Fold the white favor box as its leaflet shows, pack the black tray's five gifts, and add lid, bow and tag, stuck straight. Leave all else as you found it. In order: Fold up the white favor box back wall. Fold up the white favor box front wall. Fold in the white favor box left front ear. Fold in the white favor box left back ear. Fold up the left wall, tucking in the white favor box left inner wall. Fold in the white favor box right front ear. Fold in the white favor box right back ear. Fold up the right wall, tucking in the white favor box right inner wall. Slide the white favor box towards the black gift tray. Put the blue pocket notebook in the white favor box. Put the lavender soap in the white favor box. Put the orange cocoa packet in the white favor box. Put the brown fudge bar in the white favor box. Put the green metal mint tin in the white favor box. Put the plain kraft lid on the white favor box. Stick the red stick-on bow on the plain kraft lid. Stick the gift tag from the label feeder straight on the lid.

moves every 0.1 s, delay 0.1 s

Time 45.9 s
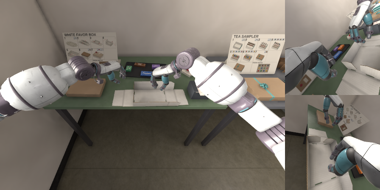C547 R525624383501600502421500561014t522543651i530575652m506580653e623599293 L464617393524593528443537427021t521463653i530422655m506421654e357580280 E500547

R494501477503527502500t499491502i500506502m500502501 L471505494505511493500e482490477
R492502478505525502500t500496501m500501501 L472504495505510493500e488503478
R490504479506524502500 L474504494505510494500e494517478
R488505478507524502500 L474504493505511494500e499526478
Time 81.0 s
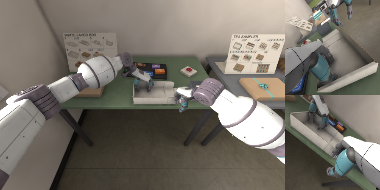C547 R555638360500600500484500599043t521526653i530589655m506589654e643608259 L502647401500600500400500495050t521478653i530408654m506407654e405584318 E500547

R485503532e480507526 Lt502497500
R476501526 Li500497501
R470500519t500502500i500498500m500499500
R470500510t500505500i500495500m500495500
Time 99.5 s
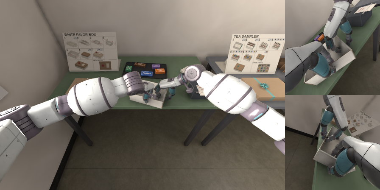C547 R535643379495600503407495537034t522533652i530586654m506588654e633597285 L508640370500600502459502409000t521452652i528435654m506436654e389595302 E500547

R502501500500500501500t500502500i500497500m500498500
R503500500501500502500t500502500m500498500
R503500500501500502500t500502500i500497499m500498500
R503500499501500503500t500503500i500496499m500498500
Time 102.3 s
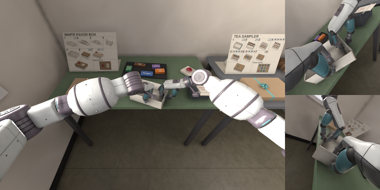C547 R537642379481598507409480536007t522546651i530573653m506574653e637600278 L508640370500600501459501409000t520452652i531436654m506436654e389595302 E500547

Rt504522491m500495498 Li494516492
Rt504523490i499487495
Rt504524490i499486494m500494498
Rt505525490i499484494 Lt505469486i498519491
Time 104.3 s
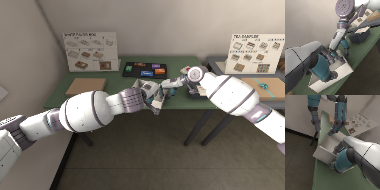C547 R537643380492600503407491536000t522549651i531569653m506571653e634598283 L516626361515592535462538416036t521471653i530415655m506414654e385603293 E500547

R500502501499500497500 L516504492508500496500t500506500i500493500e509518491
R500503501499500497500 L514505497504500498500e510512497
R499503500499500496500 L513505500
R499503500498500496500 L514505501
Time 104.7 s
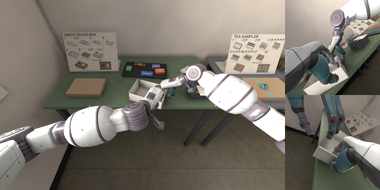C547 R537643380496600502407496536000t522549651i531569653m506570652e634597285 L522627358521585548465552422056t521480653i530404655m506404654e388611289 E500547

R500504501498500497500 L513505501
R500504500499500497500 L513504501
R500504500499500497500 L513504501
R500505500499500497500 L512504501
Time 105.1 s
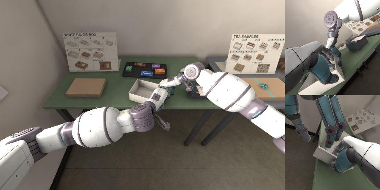C547 R537643380501600500407501537000t522549651i531569653m506570652e632596287 L528628358521585548465552422056t521480653i530404655m506404654e394614290 E500547

R500505500499500497500 L511504501e509502504
R500505500499500497500 L508503501e506500504
L505501501
R500505500 L503501501
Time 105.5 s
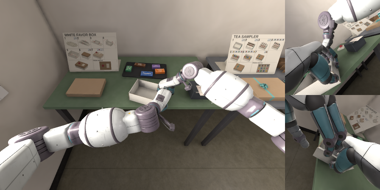C547 R537643380504600499407504537000t522549651i531569653m506570652e631596288 L533630358521585548465553422056t521480653i530404655m506404654e398616292 E500547

hold
hold
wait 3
L499500501
Rt506529487m501492497
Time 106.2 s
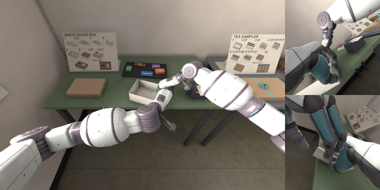C547 R537643380504600499407505537000t522549651i531569653m506570652e631596289 L533630358521585548465553423056t521480653i530404655m506404654e399616292 E500547

hold
hold
L499502499
L497504497500501499500
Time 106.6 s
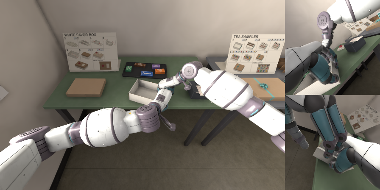C547 R537643380505600499407505537000t523549651i531569653m506570652e631596289 L533630358521585548465553423056t521480653i530404655m506403654e399616292 E500547

L494506494500502499500
L493508493500502499500
L495509495
L498510497500501500500
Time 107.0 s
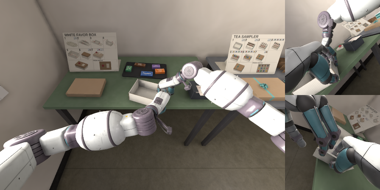C547 R537643380505600499407505537000t523549651i531569653m506570652e631596289 L531633356523585548464553423056t521480653i530404655m506403654e395616289 E500547

L500510499
L500509501
L501509501e500501500
L500511501
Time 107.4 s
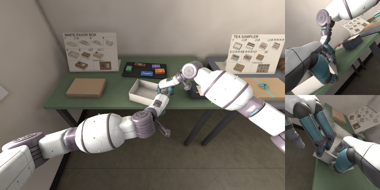C547 R537643380505600499407505537000t523549651i531569653m506570652e631596289 L531636355523584548463554424057t521480653i530404655m506403654e394618287 E500547

L500511501m500502501
L501511502m501503501
Lm501504501
Lm501505502
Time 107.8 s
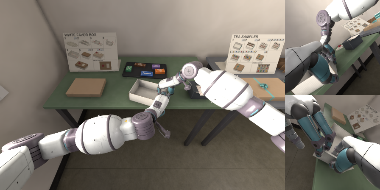C547 R537643380505600499407505537000t522549651i531569653m506570652e631596289 L531636355524583550464555425058t521481653i530404655m506401653e394618287 E500547

hold
hold
Lm500506501
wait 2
L501512503m501507501
L500513503
L500515502m501507501
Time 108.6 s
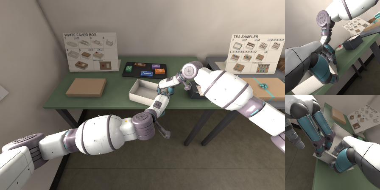C547 R537643380505600499407505537001t522549651i531569653m506570652e631596289 L531636355524583551464556425057t521481653i530404655m506402654e394619286 E500547

L501516502
Rt507529487m500491496 Lm500508501
Lm500509501
hold
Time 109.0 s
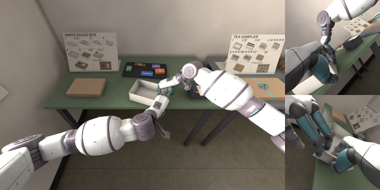C547 R537643380505600499407505537000t522549651i531569653m506570652e631596289 L531636355524582552464557426058t521481653i530404655m506401655e394619286 E500547

Lm501510501
Lm501511500
L501512504
L501507504
L501499503m500511500
Rt505523491i498488496m500493497 L500491502e499489510
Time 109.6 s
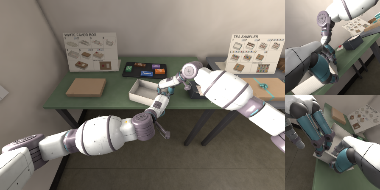C547 R537643380505600499407505537000t523549651i531569653m506570652e631596289 L531636355524583551464556426057t521481653i530404655m506403655e394619286 E500547

R501504500499500500500t502508498i499496499m500498499 L496486501m500508499e495487509
R501503500498501501500t500499500i501500500m500501500 L490484500m500499499
R500503500499501501500i501500500 L486489500m500493500
R500502500501501500500i501501499m500501500 L484491501m500492500
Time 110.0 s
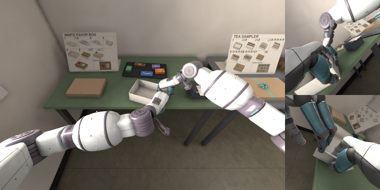C547 R537643380504600497407504537003t522547652i530570654m506571653e631596289 L528631355523584548463554424052t521481653i530404655m506412655e392615288 E500547

R500500500502500500500t500500499m500501500 L483492501
R500499500t500498500i500503500m500503500 L483493501499500501500t500497500i500502500m500503500
R500499500t500491501i499508501m500508501 L485494502497500501500t500494500i500506500m500508500e487487502
R500500500500501501500t500486501i499513501m500511501 L487496504495500502500t500491500i500509500m500511500e489484506
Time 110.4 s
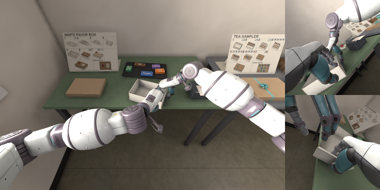C547 R537643380503600499407504537006t522545651i531572653m506573653e632596288 L521627355523585547463553424055t521480653i530404655m506405655e386611286 E500547

Rt499485501i499514501m500513501 L489498507493500503500t500489500i500510500m500506500e493483509
R501500500t499487501i499513501m500512501 L491498509492500504500t500495500i500506500m500505500e496482512
Rt499490501i500510501m500510501 L491498510491500505500t500496500i500505500m500503500
R500500500501500501500i500505500 L492499511490500505500t500498499m500502499
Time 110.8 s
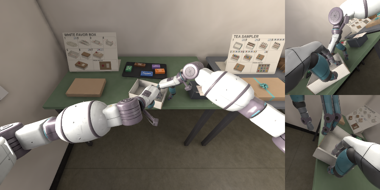C547 R537643380503600499408503538038t521529653i530588654m506588654e632596287 L516626357519590539461544419034t521469654i530415655m506415655e382604290 E500547

R500500500t500497500m500502500 L492499511490500505500t501489497i500507498m500504498
L492499511490500505500t500498500i500501500m500501500
L492499511489500505500t500497499i500503499m500501500
L492499511489500505500t501493499i500506499m500503500
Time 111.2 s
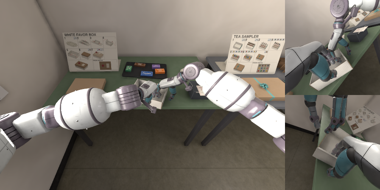C547 R537643380502600500408501538049t521524653i530593654m506593654e632596287 L512626361513596526458529414022t522463652i530421654m506419654e382597296 E500547

R500500500500500501500 L492499510490500505500t500502501i500498501m500499501
L492499510490500505500i500496501
L493499510491500505500
L494499510492500504500m500499500e505486512
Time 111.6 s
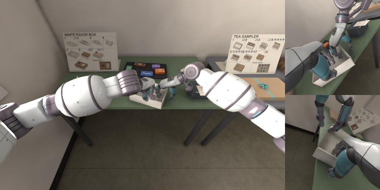C547 R537643380501600500408501538049t521523653i530593654m506593654e632596286 L508625365505599510457512411024t522464653i530420655m506419655e384590301 E500547

R500500500500500501500 L495499508493500503500
L496499505495500502500
hold
hold
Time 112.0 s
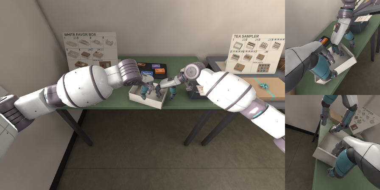C547 R537642379500600500408500538049t521523653i530593654m506593654e633596286 L506625368501600500456500410027t521466653i530419655m506418655e385586305 E500547

hold
R500496500 L500504501
R500491500 L500509501
R500482500 L501517501
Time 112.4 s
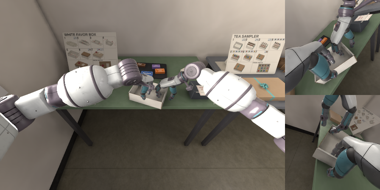C547 R537641380500600500408500538049t521523653i530593654m506593654e633596286 L506626368500600500456500410027t521466653i530419655m506418655e386586305 E500547

R500476499 L501523502
R500473500 L501526502
R500474500e503487506 L501525503501499500500
R500480500 L501519502
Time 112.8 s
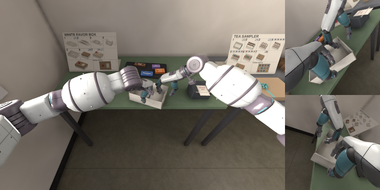C547 R537631379500600500408500538049t521523653i530593654m506593654e634593288 L506636369500600500456500410027t521466653i530419655m506418655e386590303 E500547

R500487500 L500511501
R500495500
L500502500
hold
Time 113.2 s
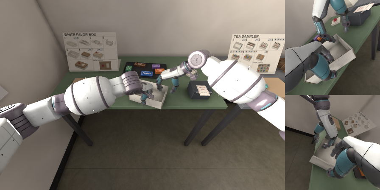C547 R537626379500600500408500538049t521523653i530593654m506593654e634590289 L506640370500600500457500410027t521466653i530419655m506418655e387593302 E500547

Lt500497500i500502500m500502500
Lt500494500i500505500m500506500
Lt500494500
Lt500495500i500505500m500506500
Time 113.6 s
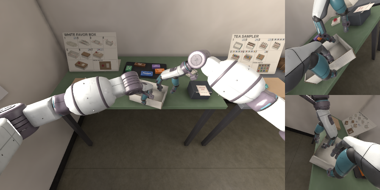C547 R537626379500600500408500538049t521523653i530593654m506593654e634590289 L506640370500600500457501410020t521462653i530422655m506422655e387593302 E500547

Lt500495500i500505500m500506500
Lt500495500i500505500m500506500
Lt500495500i500505500m500506500
Lt500495500i500505500m500506500
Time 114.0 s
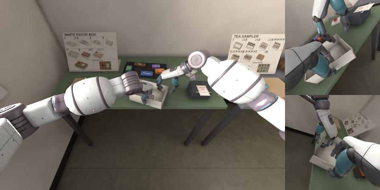C547 R537626379500600500408500538049t521523653i530593654m506593654e634590289 L506640370500600500457501410007t522456654i530428655m506429655e387593302 E500547

Lt500495500i500506500m500506500
Lt500495500i500506500
Lt501491497i500506498m500503498
L500500500t502478491i500513494m500506496
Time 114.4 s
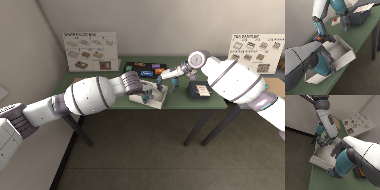C547 R537626379500600500408500538049t521523653i530593654m506593654e634590289 L506640370500600500457501410000t522452654i530433656m506434656e387593302 E500547

Lt504467484i499520489m501510493
Lt504468484i499521490m501511494
Lt504468485i500522490m501512494
hold
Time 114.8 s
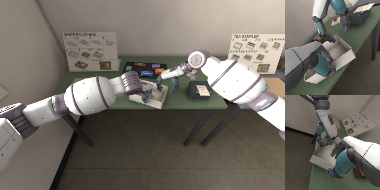C547 R537626379500600500408500538049t521523653i530593654m506593654e634590289 L506640370500600500457501410000t522449652i529433654m506434654e387593302 E500547

hold
hold
L500500499
hold
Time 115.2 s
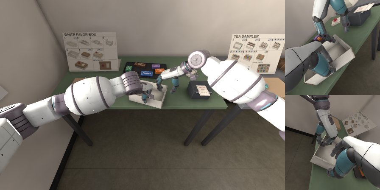C547 R537626379500600500408500538049t521523653i530593654m506593654e634590289 L506640370500600500457501410000t521450653i525433654m506435654e387593302 E500547

hold
hold
R503496498500504500500t500497500i500503500m500503500 L500498500
R507491495500509500500t500493500i500506500m500507500 L500495500e500493503
R514483490500516500500t500491500i500509500m500509500 L500490500e500491504
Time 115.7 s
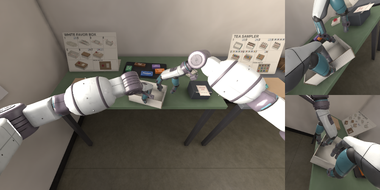C547 R537625379500600500408500540050t521523653i530593654m506593654e635589288 L506640369500600500457501410000t521450653i525433654m506435654e387593302 E500547

R519476486500523500500 L500486500
R522472484500528500500 L500484499t503468485i504523489
R523471484501529500500 L500483498500500501500
R521473486501526500500 L501484495500498501500
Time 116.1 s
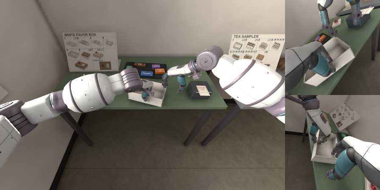C547 R545616374500600500426500568067t521514653i530602654m506602654e644585281 L506635370500600501457501410000t521450652i526433654m506435654e386590303 E500547

R518477487500523500500 L502486490500496500500
R515482489499519500500 L503488482500494500500
R511486492499515500500 L503490474500492500500
R507491495500510499500 L505491466500489500500e506505502
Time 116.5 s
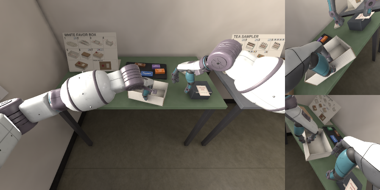C547 R553606368500600501455499589068t521514653i530602654m506602654e651580274 L507628365500600501462501407000t522450653i527433654m506435654e387589304 E500547

R504495497500505499500 L506493459499486501500e511508503
R502498498499502500500 L506495456499484501500e516512503
R501499500 L506496457500485501500e518513504
L505497467500489501500e517511504
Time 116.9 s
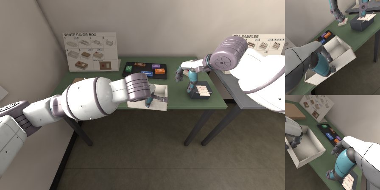C547 R555603367500600500464500593068t521514653i530602654m506602654e652579273 L509625348501600500481500402000t522450653i527433654m506435654e391593304 E500547

L504498479500493501500e513507503
L502500490499496501500e508503503
hold
hold
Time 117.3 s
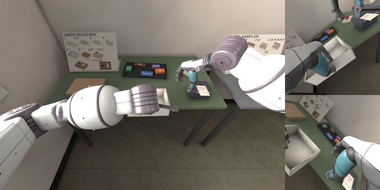C547 R555603367500600500464500593068t521514653i530602654m506602654e652579273 L511624338501600501493501400000t522450653i527433654m506435654e396597305 E500547

hold
Lt501468486i501522490 B501500500
B507502500
B519505500
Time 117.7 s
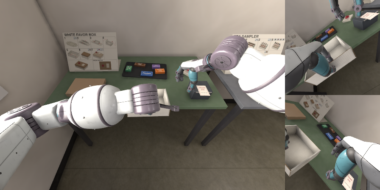C547 R555603367500600500464500593068t521514653i530602654m506602654e652579273 L511624338500600500493500400000t522450653i529433654m506435654e396596306 E500547

Lt501468485i496518492 B533508499
B545511499
B553514500
B557515500
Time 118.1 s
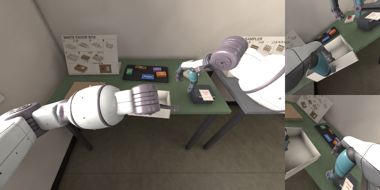C547 R555603367500600501464499593068t521514653i530602654m506602654e652579274 L510624338500600500493500400000t521450653i532434654m506433655e396597306 E500547

B558515499
B556515499
B550513499
Lt504468485i497519491 B541511499
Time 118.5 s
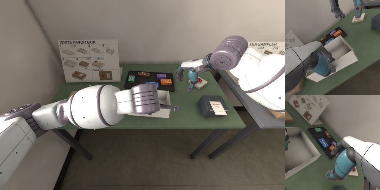C547 R555603367500600500464500593068t521514653i530602654m506602654e652579273 L511624338500600500493500400000t521450653i532434654m506433655e396596305 E500547

B530508500
R501497496501500500500 B517504500
hold
hold
